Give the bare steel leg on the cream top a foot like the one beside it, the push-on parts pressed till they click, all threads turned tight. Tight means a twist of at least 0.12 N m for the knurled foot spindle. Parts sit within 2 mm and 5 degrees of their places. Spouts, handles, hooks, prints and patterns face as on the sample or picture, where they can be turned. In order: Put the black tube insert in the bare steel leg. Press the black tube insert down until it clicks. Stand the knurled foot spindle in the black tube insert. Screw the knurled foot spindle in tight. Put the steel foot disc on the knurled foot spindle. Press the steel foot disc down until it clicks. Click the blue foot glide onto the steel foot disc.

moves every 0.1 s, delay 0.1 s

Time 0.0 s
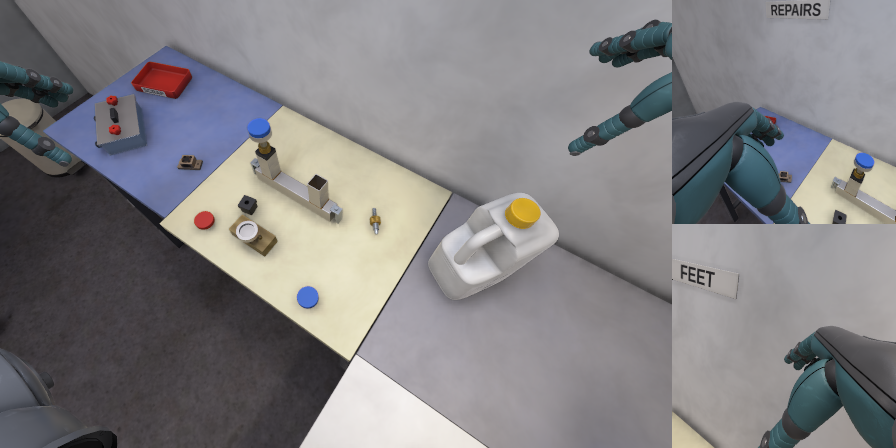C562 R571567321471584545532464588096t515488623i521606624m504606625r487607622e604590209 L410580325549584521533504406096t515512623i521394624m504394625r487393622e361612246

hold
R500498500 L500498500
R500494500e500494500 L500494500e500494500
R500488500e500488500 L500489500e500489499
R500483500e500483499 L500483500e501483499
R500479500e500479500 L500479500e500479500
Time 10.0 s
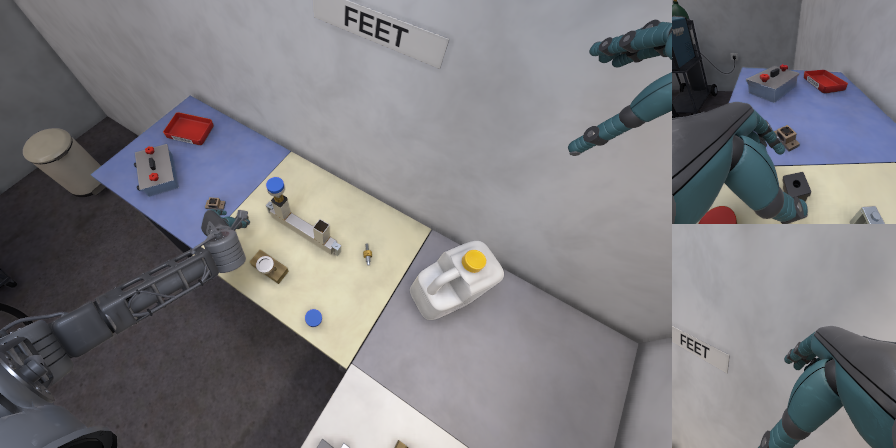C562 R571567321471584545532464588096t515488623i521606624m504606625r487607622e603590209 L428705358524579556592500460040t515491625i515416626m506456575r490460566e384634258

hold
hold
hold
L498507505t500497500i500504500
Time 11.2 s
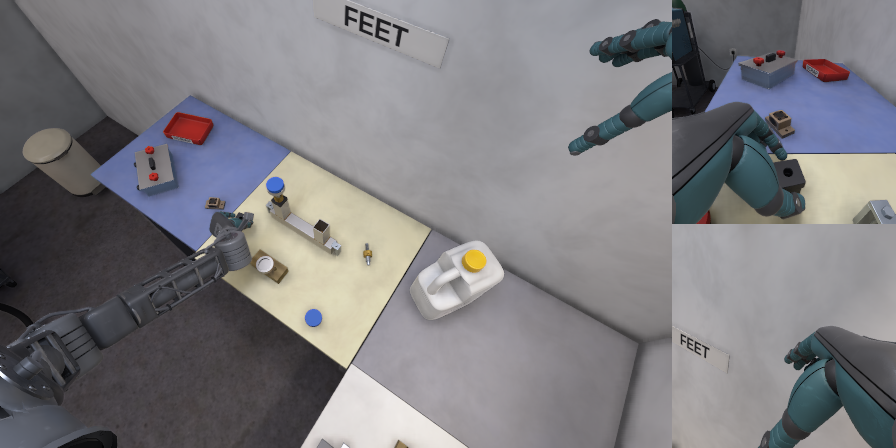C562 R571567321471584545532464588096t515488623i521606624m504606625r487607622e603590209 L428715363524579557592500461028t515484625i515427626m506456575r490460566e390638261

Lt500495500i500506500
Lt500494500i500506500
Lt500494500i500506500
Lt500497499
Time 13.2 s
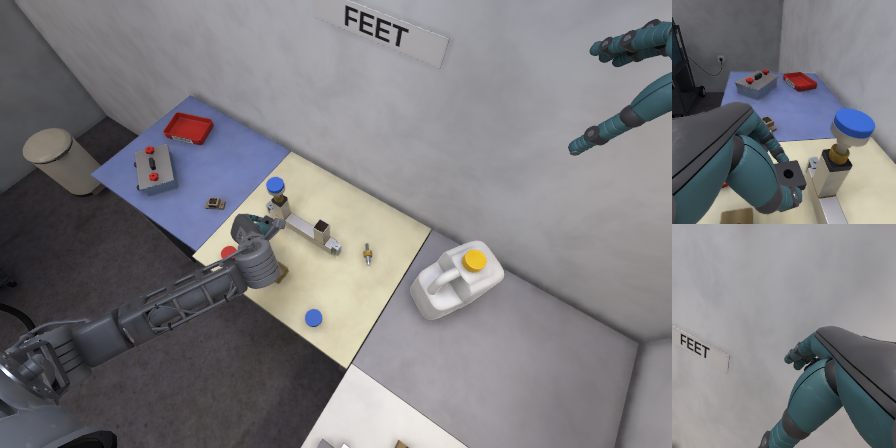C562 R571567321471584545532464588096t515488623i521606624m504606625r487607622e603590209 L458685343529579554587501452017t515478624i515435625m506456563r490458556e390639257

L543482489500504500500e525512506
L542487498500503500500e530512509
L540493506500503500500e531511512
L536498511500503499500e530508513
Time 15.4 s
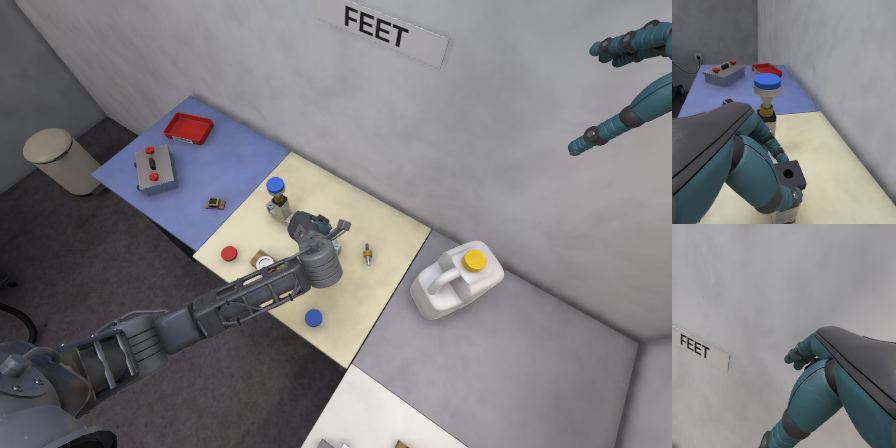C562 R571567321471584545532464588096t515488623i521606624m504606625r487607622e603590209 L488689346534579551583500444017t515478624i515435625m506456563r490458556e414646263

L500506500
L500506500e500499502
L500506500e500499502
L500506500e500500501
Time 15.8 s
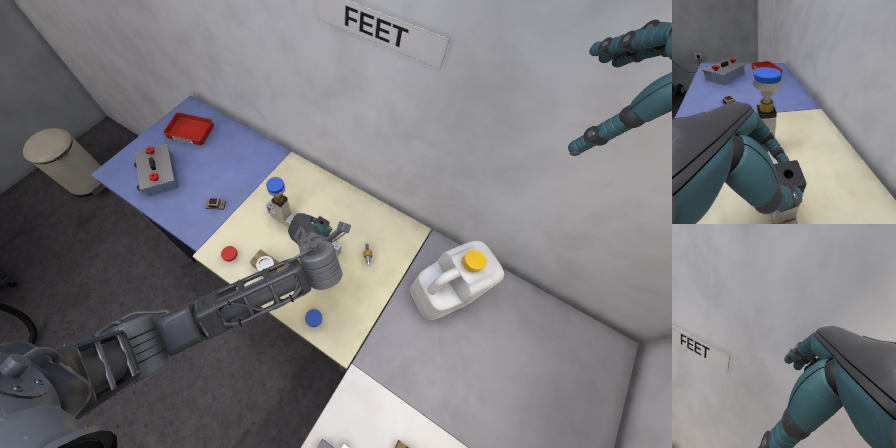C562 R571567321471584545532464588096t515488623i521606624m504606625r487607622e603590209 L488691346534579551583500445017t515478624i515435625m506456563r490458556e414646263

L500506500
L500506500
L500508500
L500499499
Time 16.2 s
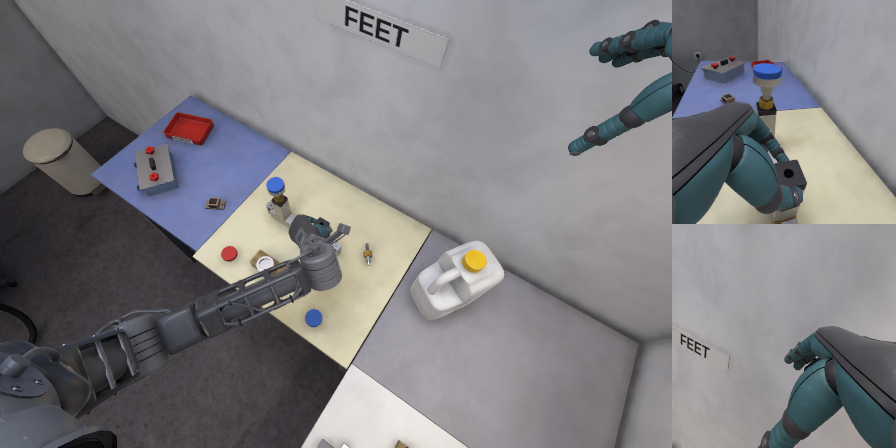C562 R571567321471584545532464588096t515488623i521606624m504606625r487607622e604590209 L488693346534579552583500444017t516478624i515436625m506456563r490458556e414646263

hold
hold
hold
hold
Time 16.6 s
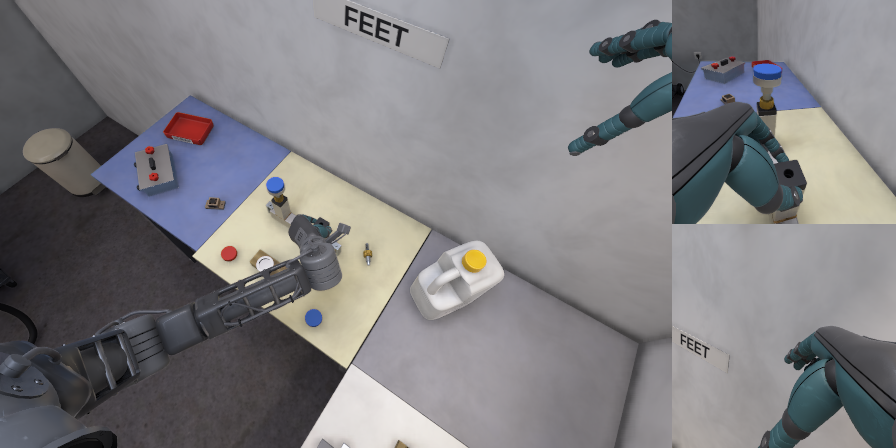C562 R571567321471584545532464588096t515488623i521606624m504606625r487607622e603590209 L488692346534579551583500444018t516478624i515435625m506456563r490458556e414646263

hold
L500501500t500493499i501506499
L500502500t499500500i500501500
L500501500t500502500i500498500
L500499500t500504500i500496500
L500490500t500506500i500491500m500500502r500501502
L498482501499500500500t500504500i500491500m500500506r500501505
L496483504496500503500t499500500i500494500m500500507r500501505
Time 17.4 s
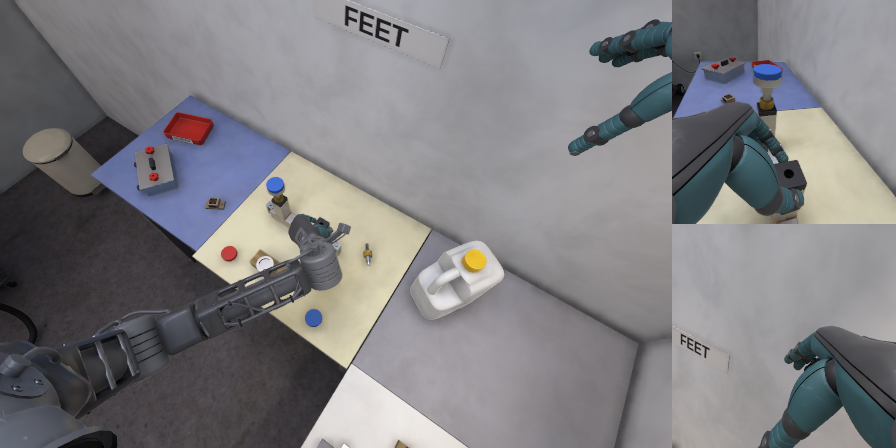C562 R571567321471584545532464588096t515488623i521606624m504606625r487607622e603590209 L488691346534579551583500445024t516482625i515430625m506456563r490458556e414646263

L494492506492500506500i500498500m500500506r500501506
L495498506491500506500m500500505r500501505
L496502505493500504500t500499500m500501504r500501504
L497505503496500502500r500500503
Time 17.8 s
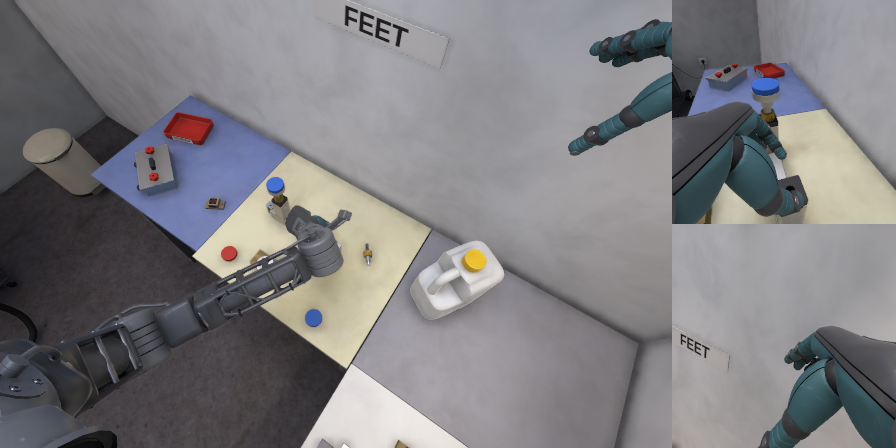C562 R571567321471584545532464588096t515488623i521606624m504606625r487607622e603590209 L486687348528586543583500445027t515482625i515425625m506456572r490460564e415646266

L499506501
L500508499
L499510499e499499501
L499515499500500501500
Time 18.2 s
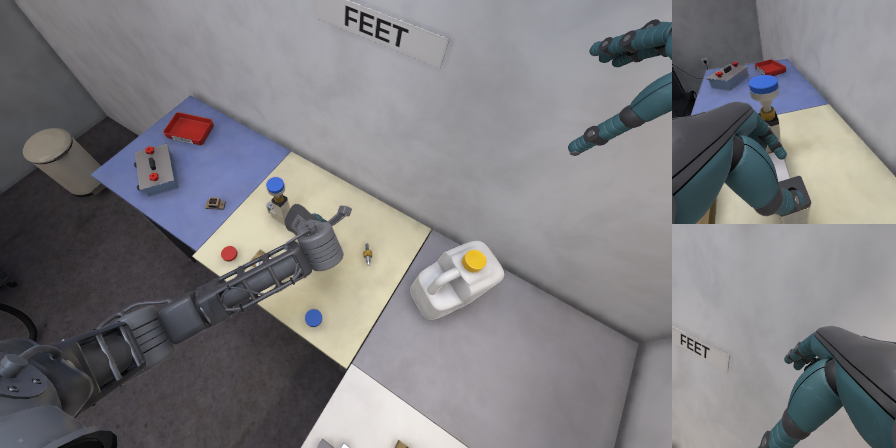C562 R571567321471584545532464588096t515488623i521606624m504606625r487607622e603590209 L485689348528587541583499444026t516482624i515425625m506457574r490460566e415645267

L499518499
L499521498t497499500
L499523497
L499523497t489500501
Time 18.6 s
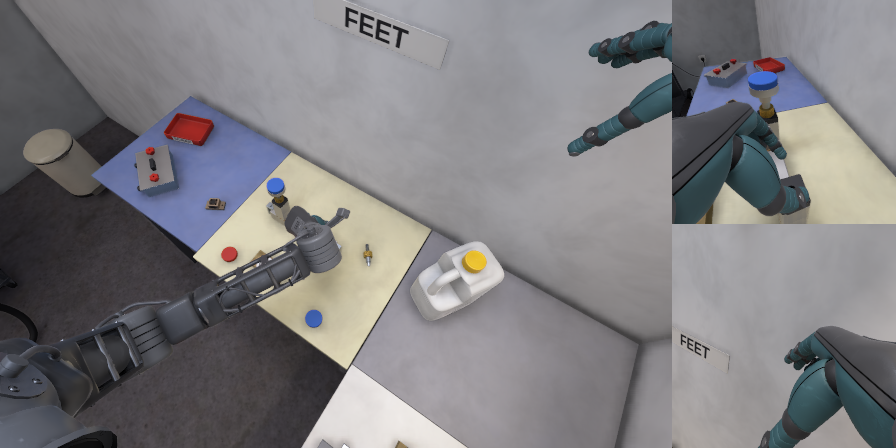C562 R571567321471584545532464588096t515488623i521606624m504606625r487607622e604590209 L485691349530586541583498444025t525481623i515425625m506457574r490460566e415646266

L498523496t488501502
Lt486502502
L499520497t482502501
L500511498t478502501
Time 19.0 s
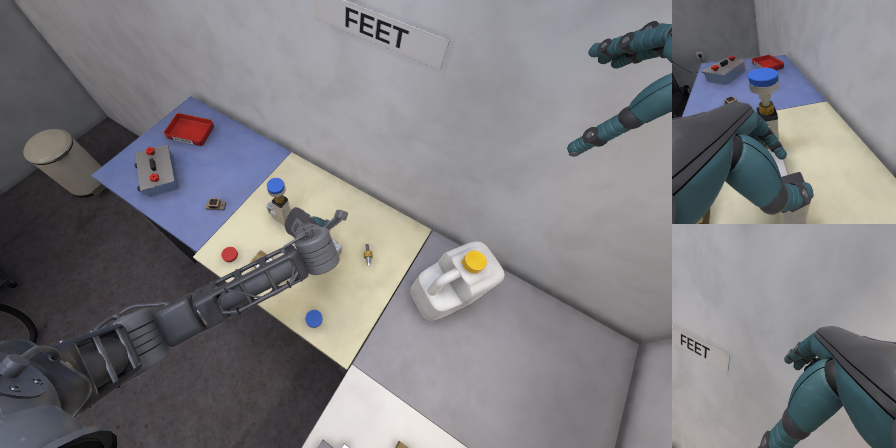C562 R571568321471584545532464588096t515488623i521606624m504606625r487607622e604590209 L485691348532585542582497444025t528480623i515425625m506457574r490460566e414646265

L500501499t476502501
L500489498
L499481497t477502499e502498507
L499485498t485501498e500497506
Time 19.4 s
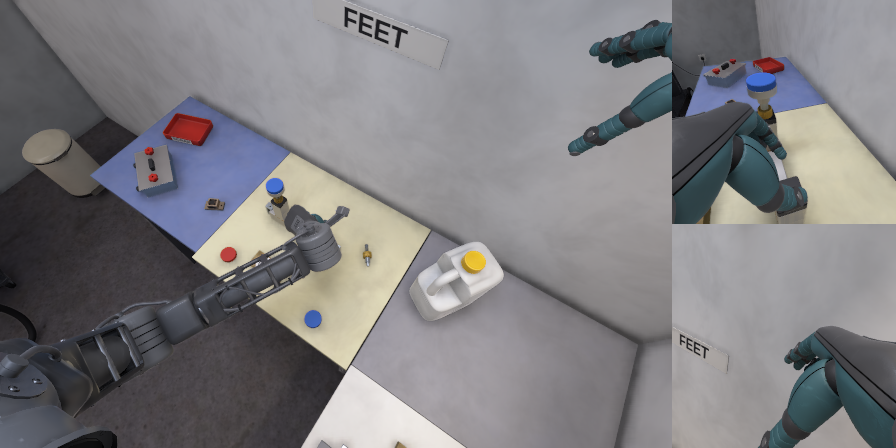C562 R571567321471584545532464588096t515488623i521606624m504606625r487607622e603590209 L485688348529587541583499444026t508482625i515425625m506457574r490460566e415645267

L500491502t505500500
Lt512500500
Lt513500501
Lt507500500
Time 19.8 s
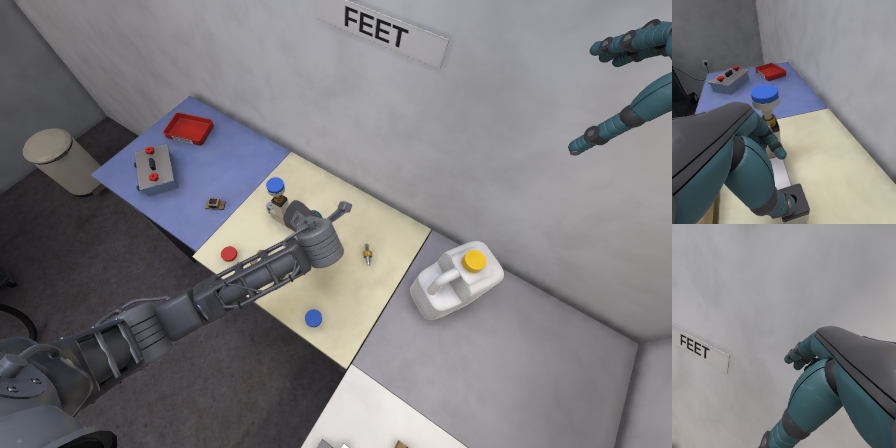C562 R571567321471584545532464588096t515488623i521606624m504606625r487607622e603590209 L485685348527587541583500444026t510482624i515425625m506457574r490460566e415645268

hold
L504499498500501501500t501505500i500495500
L509496495501503503500
L512496493501507505500
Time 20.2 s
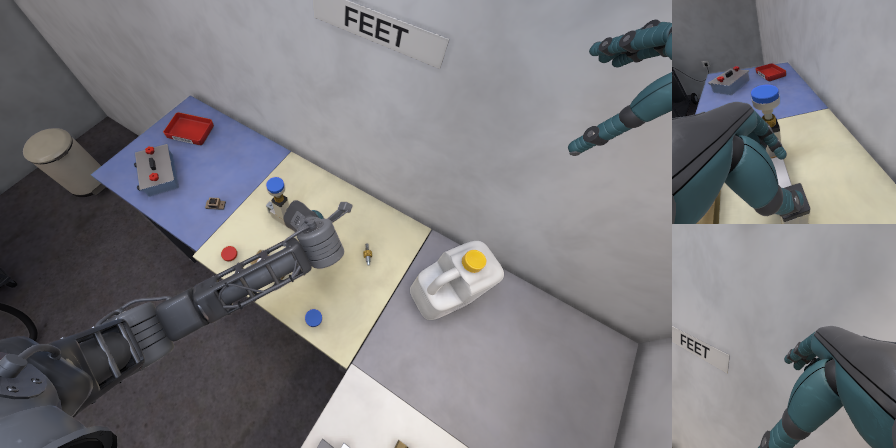C562 R571567321471584545532464588096t515488623i521606624m504606625r487607622e604590209 L486684348527587541583501444029t515484625i515422625m506457574r490460566e416645268

L511499494502510507500
L508501496503512510500
L506502497503514511500
L507503497503516512500
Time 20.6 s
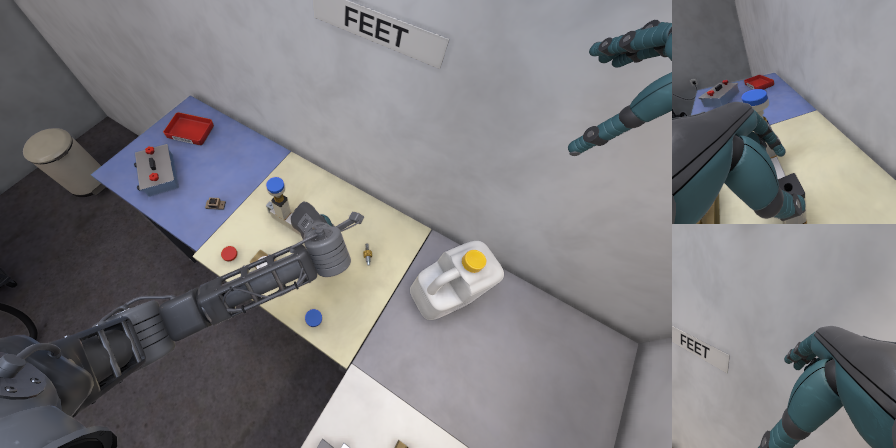C562 R571567321471584545532464588096t515488623i521606624m504606625r487607622e603590209 L490684346522589540573512433033t515487625i515420625m506457574r490460566e415644270

L507504496503516512500
L508504496504516512500e492494510
L508503496504516512500
L508503496503516513500
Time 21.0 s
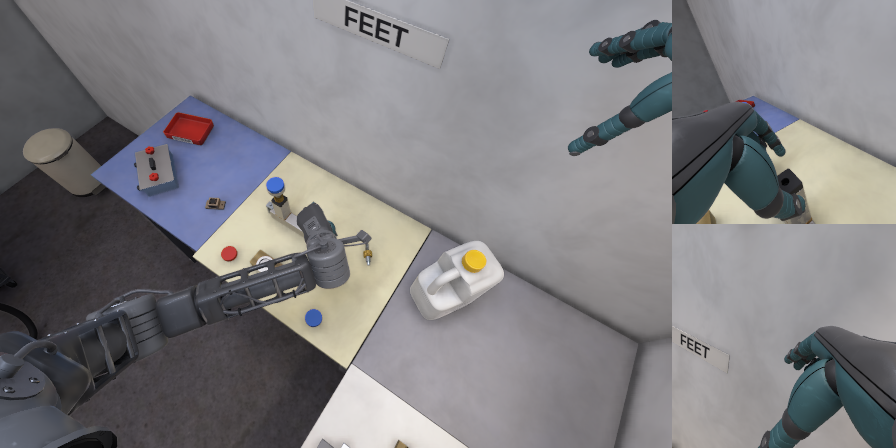C562 R571567321471585545532464588096t515488623i521606624m504606625r487607622e603590209 L493685344516590540552527419033t515487625i515420625m506457574r490460566e412642274

L509504495503516513500
L510505494503516512500
L510506494503516512500
L511506494503516512500
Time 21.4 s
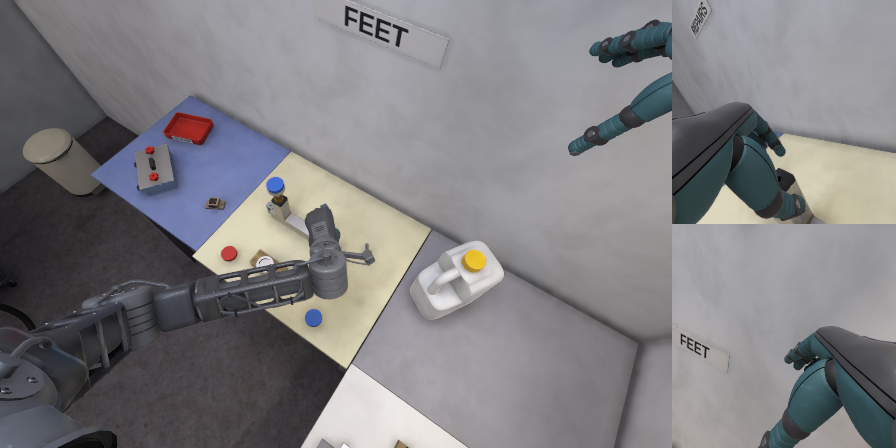C562 R571567321471584545532464588096t515488623i521606624m504606625r487607622e603590209 L496687342509591541527538412033t515487625i515420625m506457574r490460566e411640276

L511506494504516512500
L512505494504517512500
L511505494503517512500e498494510
L511506493503516512500e499494510
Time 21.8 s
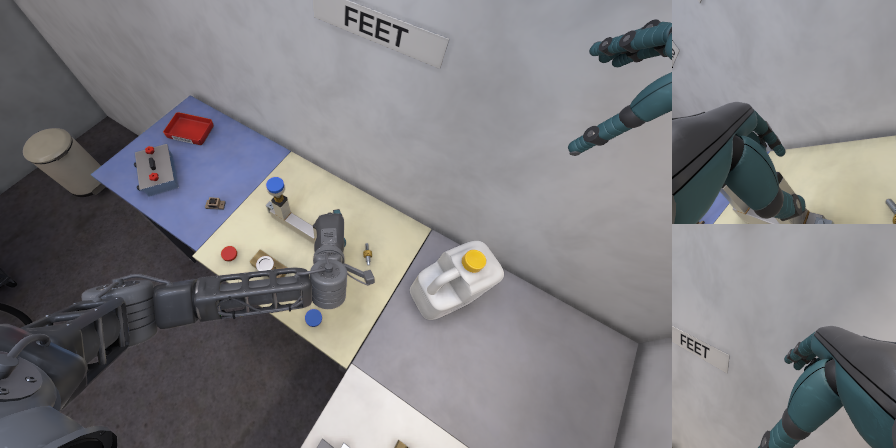C562 R571567321471584545532464588096t515488623i521606624m504606625r487607622e603590209 L501689340503589545499545411033t515487625i515420625m506457574r490460566e410638279

L511506493503516512500
L511506493503516512500
L510506494503516512500
L511505494504516512500
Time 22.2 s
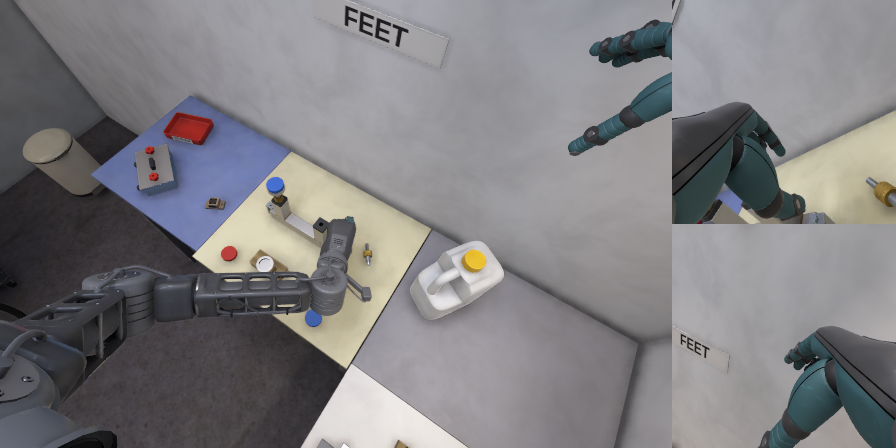C562 R571567321471584545532464588096t515488623i521606624m504606625r487607622e603590209 L504691337499588548474546415033t515487625i515420625m506457574r490460566e410637282

L511506493504516512500
L511506493503516512500
L511506494503516512500
L510505494503516512500
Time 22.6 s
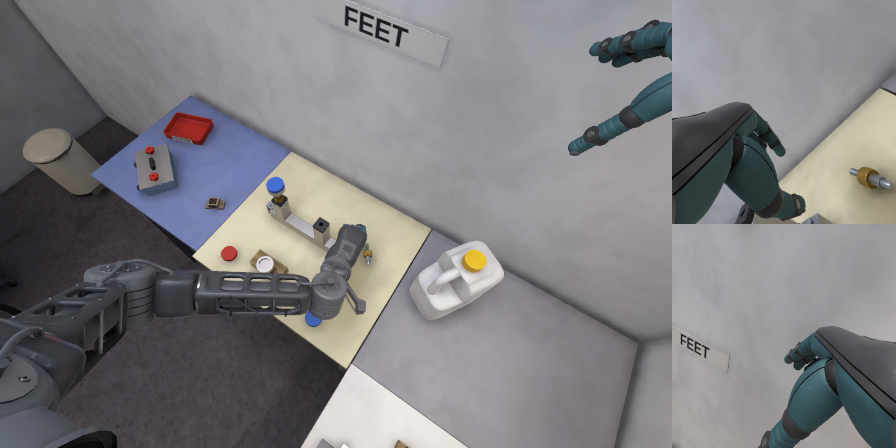C562 R571567321471584545532464588096t515488623i521606624m504606625r487607622e603590209 L509693335495584553448544426033t515487625i515420625m506457574r490460566e410635284

L510505494503516513500
L509506494503516513500e502492511
L509506495503516512500e503492512
L508505495503516512500
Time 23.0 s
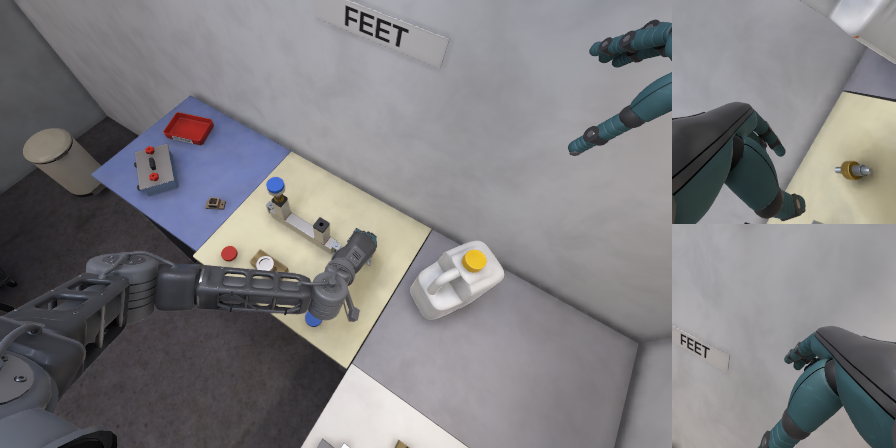C562 R571567321471584545532464588096t515488623i521606624m504606625r487607622e603590209 L513696333493580559424534445033t515487625i515420625m506457574r490460566e412632289

L507505495503516512500
L507505496504516512500
L506505497503516512500
L506504497503516512500
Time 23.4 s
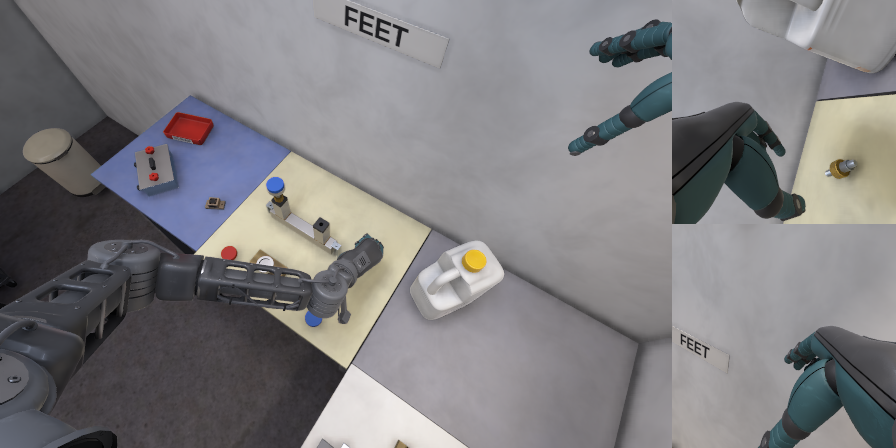C562 R571567321471584545532464588096t515488623i521606624m504606625r487607622e603590209 L516697331493576565409522465033t515487625i515420625m506457574r490460566e413629293

L505505497503516512500
L508510497503514511500
L513519498502512509500
L513525500502509507500
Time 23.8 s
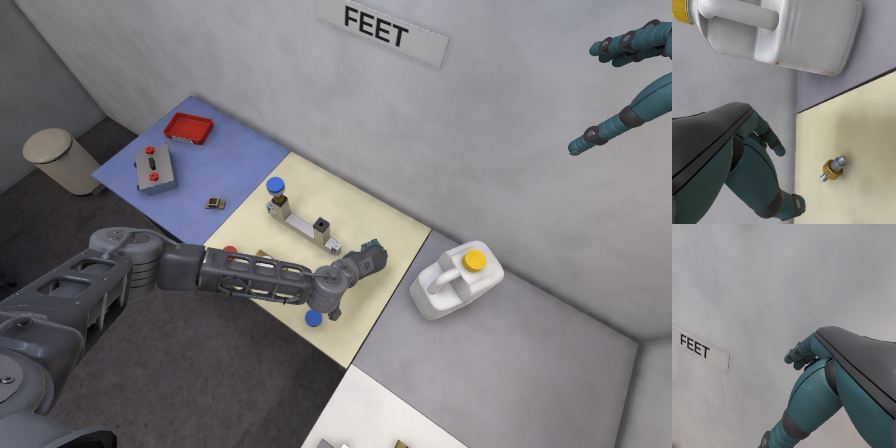C562 R571567321471584545532464588096t515488623i521606624m504606625r487607622e604590209 L518700330495572569402509484033t515487625i515420625m506457574r490460566e414627295

L507526505501507506500e516502502
L501520506501505504500e510500502
hold
L500503500
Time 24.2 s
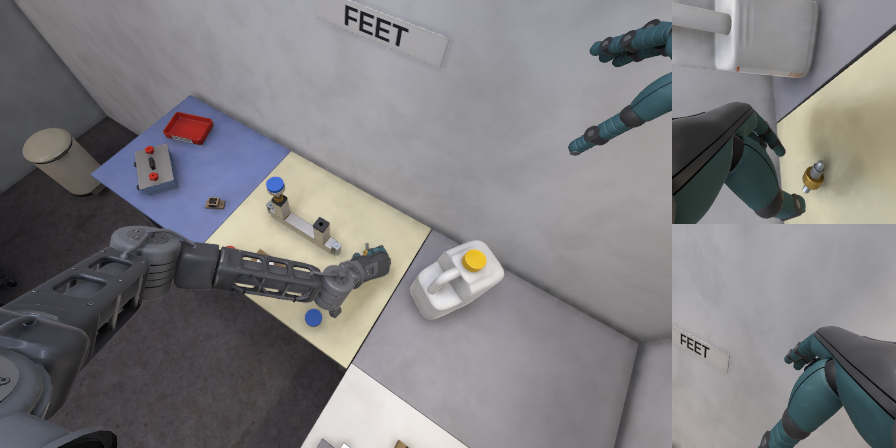C562 R571567321471584545532464588096t515488623i521606624m504606625r487607622e604590209 L522709332497570571400500496033t515487625i515420625m506457574r490460566e421628296

hold
hold
L500507504499501500500t500494500i500505500
L500515507
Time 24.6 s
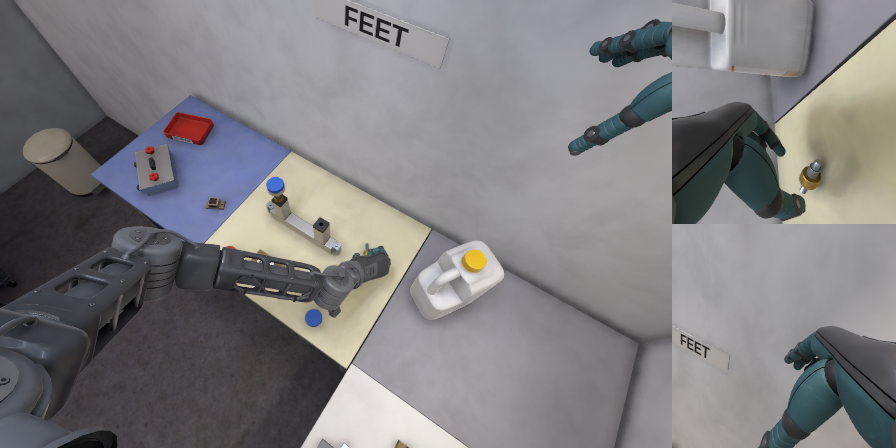C562 R571567321471584545532464588096t515488623i521606624m504606625r487607622e603590209 L522710332497570571400500496033t515487625i515420625m506457574r490460566e421629296

L499519508t500494500i500505500
L500517506t500495500i500505500
L500513505t500496500i500505500
L500510505t500496500i500505500
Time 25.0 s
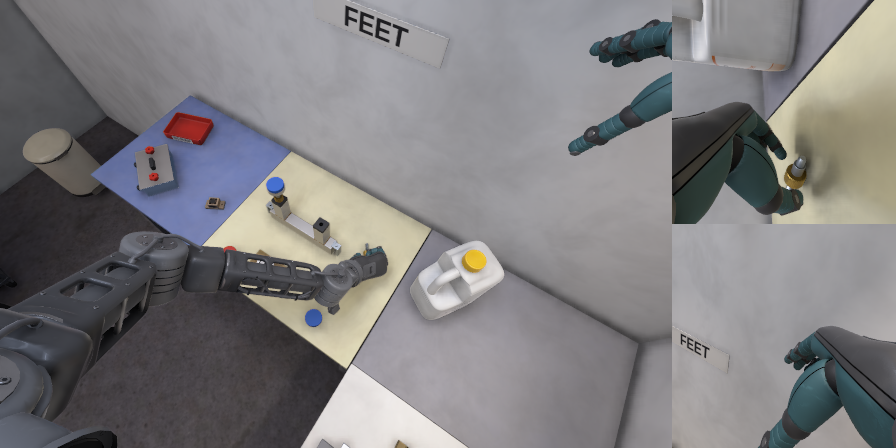C562 R571567321471585545532464588096t515488623i521606624m504606625r487607622e603590209 L522717335497571571400500496023t515479625i515427625m506457574r490460566e424631294

Lt500496500i500505500
Lt500495500i500505500
L499500500t500495500i500505500
Lt500495500i500505500
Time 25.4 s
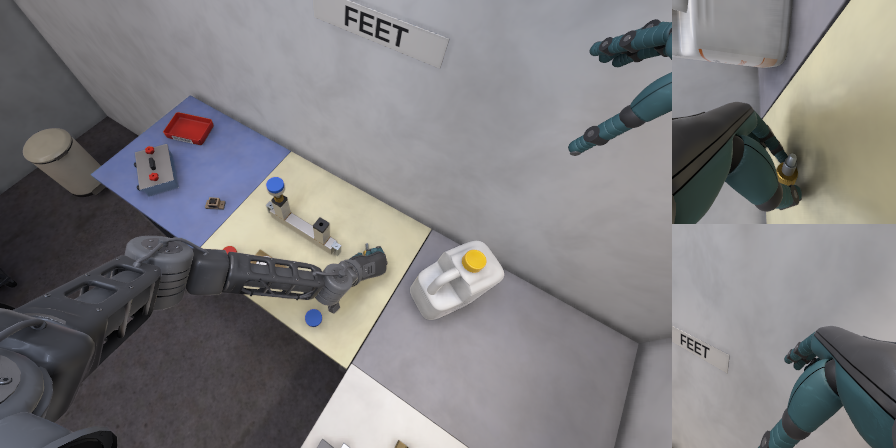C562 R571567321471584545532464588096t515488623i521606624m504606625r487607622e603590209 L522719336498571571400500497015t515474625i515432626m506457574r490460566e425632293

Lt500495500i500506500
Lt500495500i501506500
Lt500495498i500505498
Lt501488496i502511496m500500498r500500497
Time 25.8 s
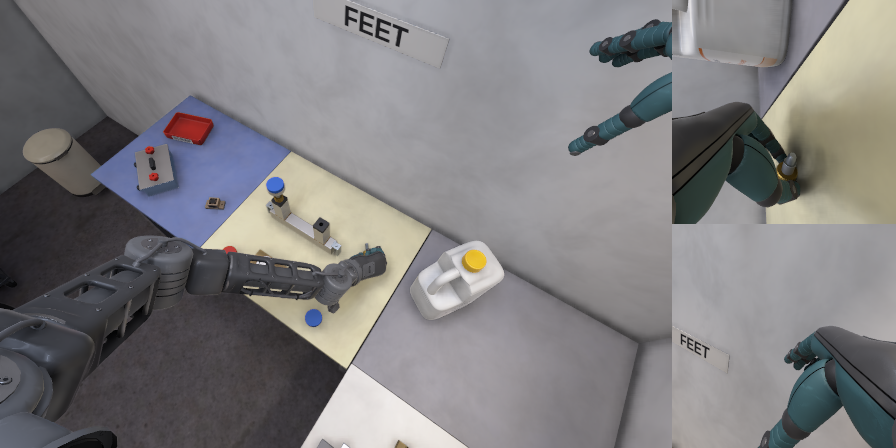C562 R571567321471584545532464588096t515488623i521606624m504606625r487607622e603590209 L521719336498571571400500497010t515471625i515436626m506457574r490460566e425632293

Lt502482494i503517494m500500497
L501500500t502481494i503518494m500500497r500500497
L501498500m500500497r500500497
L501489500498498498500m500500497r500500497
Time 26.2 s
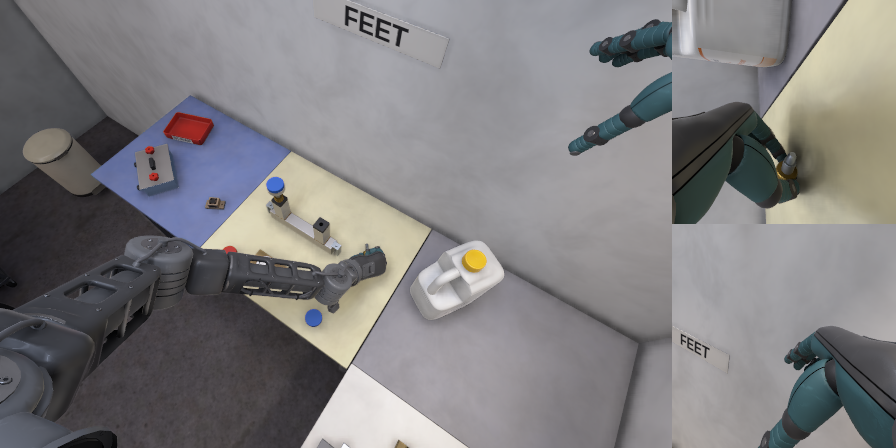C562 R571567321471584545532464588096t515488623i521606624m504606625r487607622e603590209 L521719336497571571400500496008t515470624i516437625m507457571r490460563e425632293

L499479501496495496500m500500497r500500497
L497471503495493493500m500500497r500500497
L495470503495492492500e482490507
L494476502493491490500m500500497r500499497
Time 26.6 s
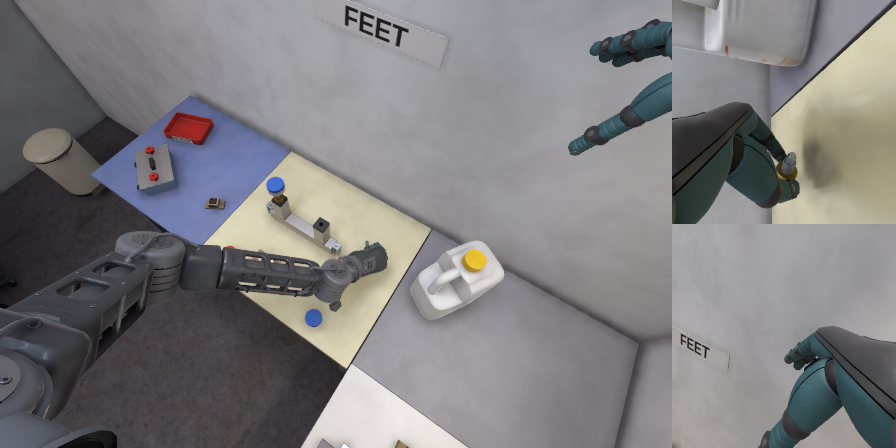C562 R571567321471584545532464588096t515488623i521606624m504606625r487607622e603590209 L521712336497574567401505491008t515470624i516437625m507457568r490460560e421630295

L494483503492489489500
L493487504491488488500
L491486504491487487500m500499498r500499499
L490485505491487487500
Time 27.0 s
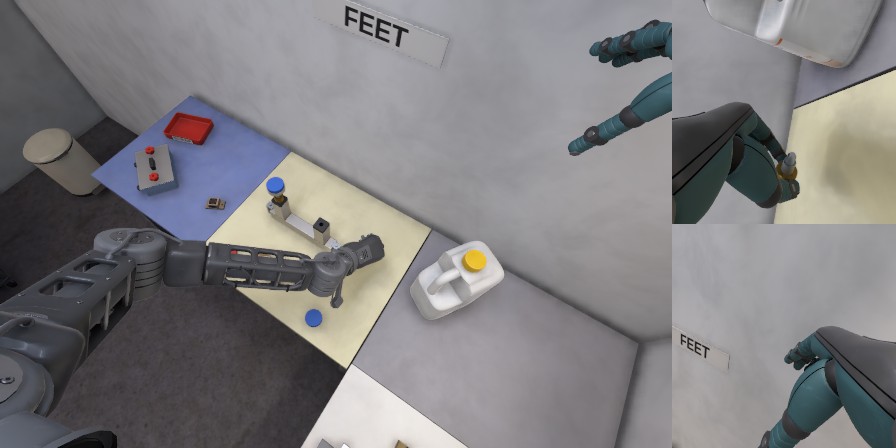C562 R571567321471584545532464588096t515488623i521606624m504606625r487607622e603590209 L518704337500582557406519473008t515470624i516437625m507457565r490459557e413628294

L490485504491488487500
L490485504491488487500
L489485504491487487500
L489485505490487487500e485497496
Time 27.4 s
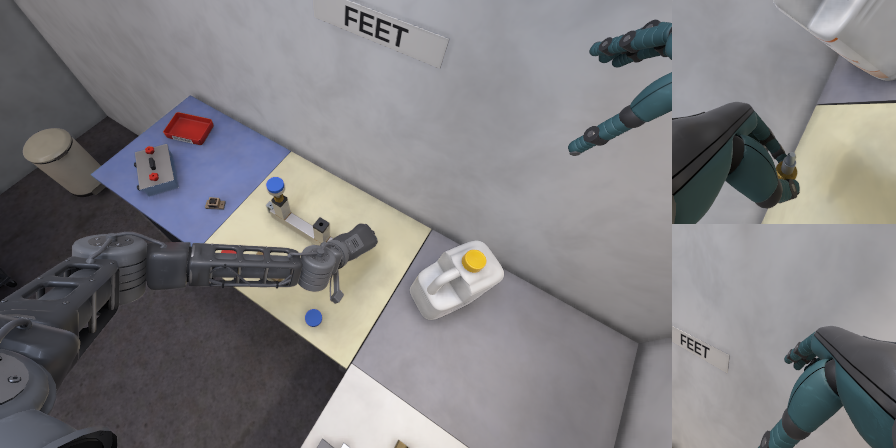C562 R571567321471584545532464588096t515488623i521606624m504606625r487607622e603590209 L514698338507588546417531453009t515470624i516437625m507456563r490458556e406628292

L490485504490488487500e486496497
L489485505491488487500e486497496
L489485504491487487500e486498494
L489485504491487487500
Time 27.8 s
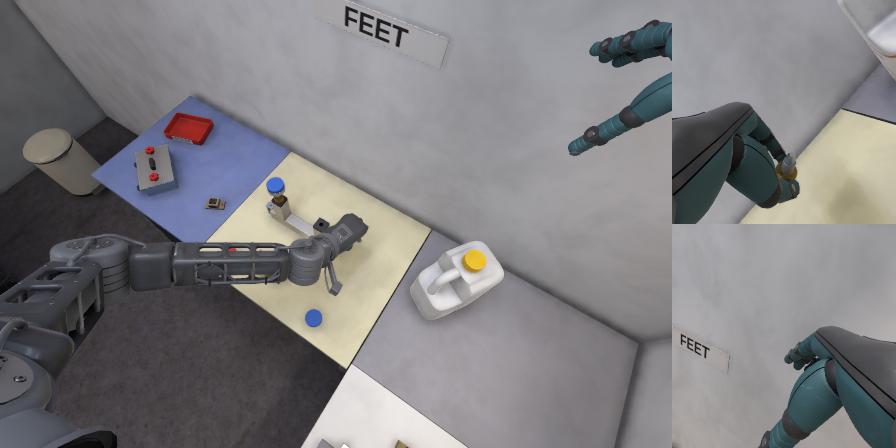C562 R571567321471584545532464588096t515488623i521606624m504606625r487607622e603590209 L510692340517592536434537435009t515470624i516437625m507456563r490458556e400627290

L490485504491487487500
L489486504491488487500
L489487504491488487500
L489487504491487487500
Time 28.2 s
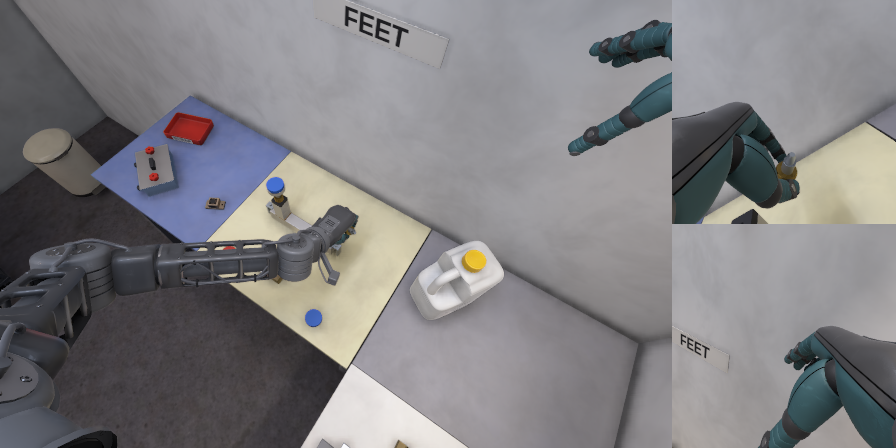C562 R571567321471584545532464588096t515488623i521606624m504606625r487607622e603590209 L506686341528592528454538420009t515470624i516437625m507456563r490458556e395626287

L490489503490487488500
L491490503490488488500
L491491503491488487500e492499495
L491491503491487487500
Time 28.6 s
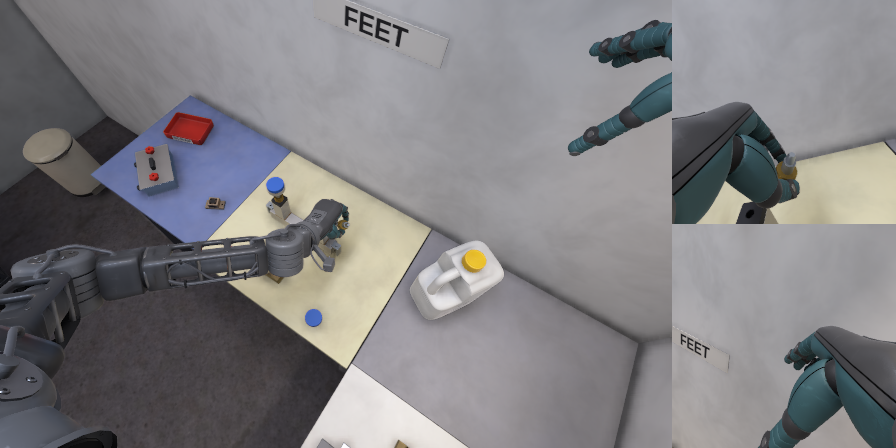C562 R571567321471584545532464588096t515488623i521606624m504606625r487607622e603590209 L503682342538590522473533410008t515470624i516437625m507456563r490458556e392626285

L490491503491487487500
L487489504491488487500
L483488505491488488500
L482490506492489489500
